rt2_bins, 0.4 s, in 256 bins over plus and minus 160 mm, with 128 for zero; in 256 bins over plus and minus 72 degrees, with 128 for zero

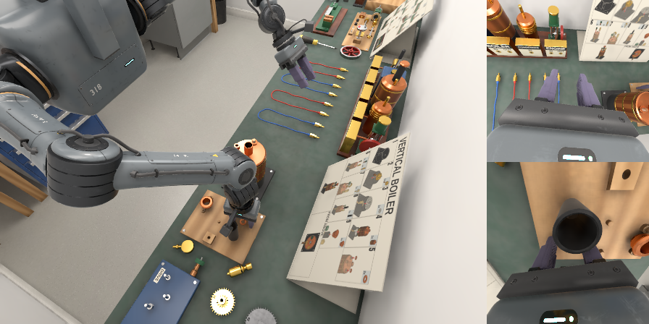R 548 -119 19, 0 0 -100, -98 -18 0, 47. L 567 309 258, 70 -12 -71, -17 -99 0, 38. Base. Camera 701 -378 779, -27 50 -82, 89 45 -2

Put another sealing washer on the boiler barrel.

0 128 128 127 128 128 128 236 128 128 128 128 128 128 151 128 128 128
